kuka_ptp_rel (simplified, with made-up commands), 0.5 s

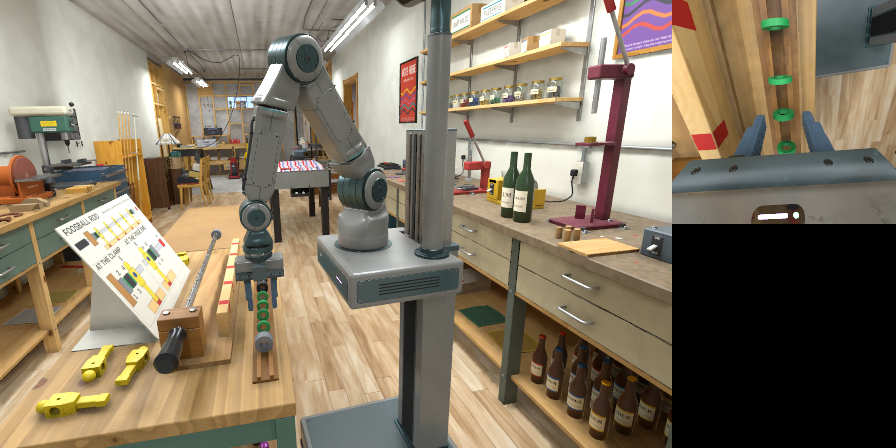R joints -32 29 -10 139 23 13 94, 364 124 44, 0 0 -100, -100 7 0, 46. Torso joints 590. Base. Camera 408 988 457, -25 -93 -25, -96 27 -3

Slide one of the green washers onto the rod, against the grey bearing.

PTP_REL {A1 2.91, A2 3.93, A3 3.28, A4 -0.50, A5 1.57, A6 -3.80, A7 -1.62}
